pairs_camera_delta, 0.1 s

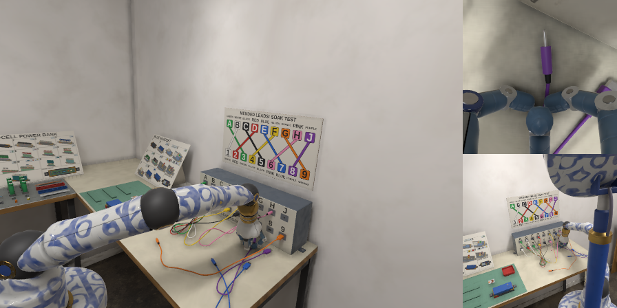R 69 359 909, 6 90 44, 64 30 -71, 17, tips 0 -15 132, 12 7 131, 18 -10 95. Base. Camera 561, 6 -97 -24

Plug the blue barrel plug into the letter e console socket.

position x=+0 y=+2 z=+1 rotation rx=+0.0 ry=+0.1 rz=+0.0 grip=+1 thumb thumb_x=+0 thumb_y=+0 thumb_z=+1 index index_x=+1 index_y=+0 index_z=+1 middle middle_x=+0 middle_y=+0 middle_z=+0
